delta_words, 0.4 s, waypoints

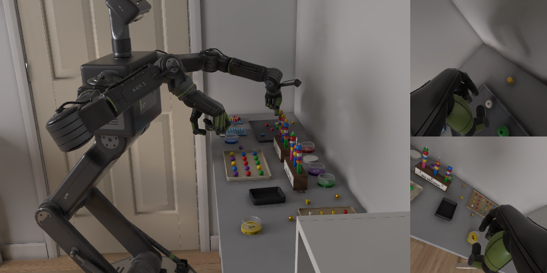R 0 421 1181, 0 100 1, 100 0 -8, 13, tips 17 27 106, 18 67 107, 7 44 74, -10 40 66, -21 39 60. L 301 611 1966, 0 100 -1, -19 -1 -98, 10, tips 18 -29 106, 18 -65 108, 6 -43 74, -9 -40 66, -21 -39 59. Base. Camera 660, -1 34 94, 100 4 0

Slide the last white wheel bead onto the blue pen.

R left 1 tipaway 0 open 1t500499500i500500500m500500500r500501500l500500499 L down 4 away 8 ccw 2i500500500m500500500r500500499l500500499 B500499500
